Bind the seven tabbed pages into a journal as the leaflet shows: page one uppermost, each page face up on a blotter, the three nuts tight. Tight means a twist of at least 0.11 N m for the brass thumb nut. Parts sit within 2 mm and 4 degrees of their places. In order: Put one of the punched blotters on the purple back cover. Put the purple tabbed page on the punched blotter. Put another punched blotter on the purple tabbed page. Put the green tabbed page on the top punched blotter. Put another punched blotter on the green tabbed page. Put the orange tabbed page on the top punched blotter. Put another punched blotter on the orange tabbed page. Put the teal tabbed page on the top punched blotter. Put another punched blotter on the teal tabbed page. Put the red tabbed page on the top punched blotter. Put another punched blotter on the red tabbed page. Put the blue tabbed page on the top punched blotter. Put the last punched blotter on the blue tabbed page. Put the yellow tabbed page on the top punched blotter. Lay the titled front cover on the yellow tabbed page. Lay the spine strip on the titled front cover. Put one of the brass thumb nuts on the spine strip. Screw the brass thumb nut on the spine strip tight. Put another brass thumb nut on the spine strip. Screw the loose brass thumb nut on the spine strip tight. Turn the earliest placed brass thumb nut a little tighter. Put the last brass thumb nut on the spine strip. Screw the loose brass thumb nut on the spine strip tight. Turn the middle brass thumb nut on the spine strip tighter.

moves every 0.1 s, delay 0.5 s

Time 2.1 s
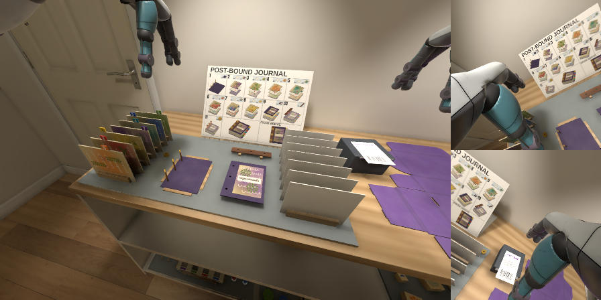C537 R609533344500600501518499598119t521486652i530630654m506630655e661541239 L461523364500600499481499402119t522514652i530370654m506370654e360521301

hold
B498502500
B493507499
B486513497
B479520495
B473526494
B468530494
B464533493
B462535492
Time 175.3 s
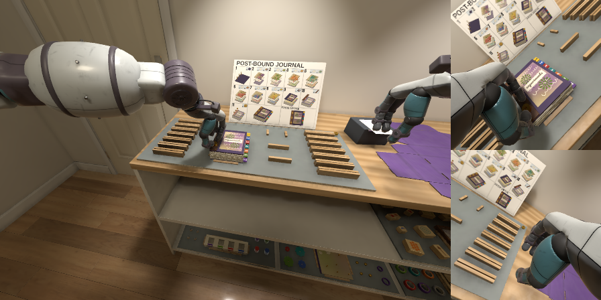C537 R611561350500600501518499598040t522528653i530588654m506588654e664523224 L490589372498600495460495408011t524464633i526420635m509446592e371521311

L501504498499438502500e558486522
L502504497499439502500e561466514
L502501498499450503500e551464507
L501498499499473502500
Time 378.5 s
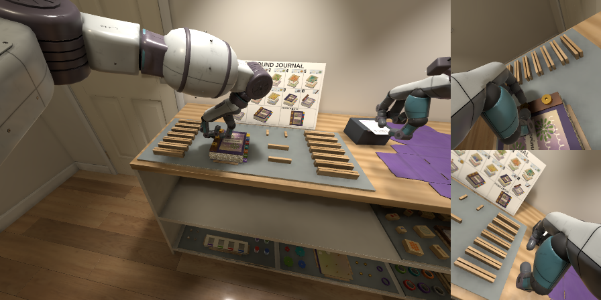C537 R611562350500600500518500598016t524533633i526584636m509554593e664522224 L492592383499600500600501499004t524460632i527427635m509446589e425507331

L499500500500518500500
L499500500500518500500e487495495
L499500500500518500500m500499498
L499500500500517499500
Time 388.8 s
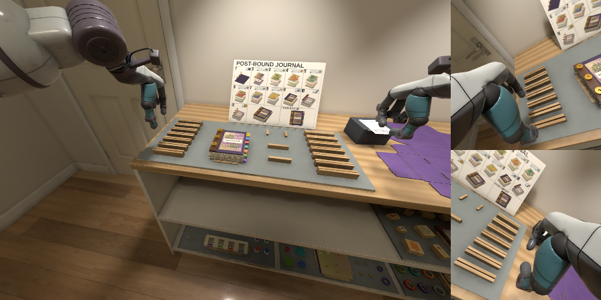C537 R611562350500600500518500598016t524533633i526584636m509554593e664522224 L446563373500600499498499400046t521488652i521397653m509446593e347519285

hold
hold
hold
hold
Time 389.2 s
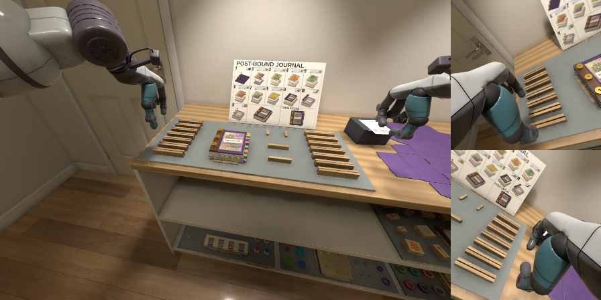C537 R611562350500600500518500598016t524533633i526584636m509554593e664522224 L447563373500600499498499400046t521488652i521397653m509446593e347519285

hold
hold
hold
hold
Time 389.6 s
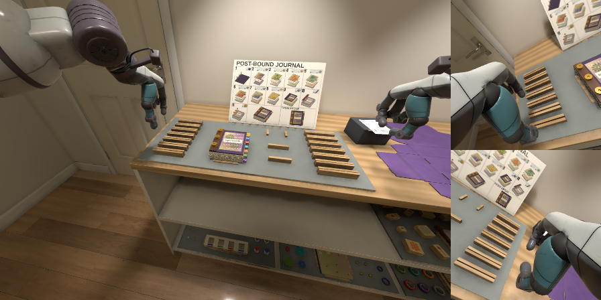C537 R611562350500600500518500598016t524533633i526584636m509554593e664522224 L447563373500600499498499400046t521488652i521397653m509446593e347519285

done
